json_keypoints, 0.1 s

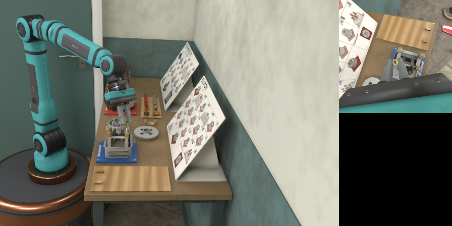R 411 -497 143, 18 -50 -84, -94 -34 0, 15. Camera 265 -1710 776, 23 87 -44, 97 -22 7
{"arm": {"points": [388.7, -436.7, 244.4, 427.1, -491.2, 143.0, 394.3, -503.2, 143.1]}}

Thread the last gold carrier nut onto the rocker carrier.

{"arm": {"points": [389.2, -436.9, 226.0, 420.6, -493.9, 124.6, 401.8, -500.8, 124.7]}}
